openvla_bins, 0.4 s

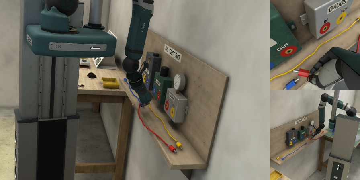R 39 58 1481, -8 42 90, 53 78 -32, 0, tips 15 36 124, 17 56 125, 6 45 63. Base. Camera 584, 13 -94 -32

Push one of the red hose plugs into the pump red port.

127 115 129 132 169 172 0 128 128 128 128 128 128 128 128 128 128 128 128
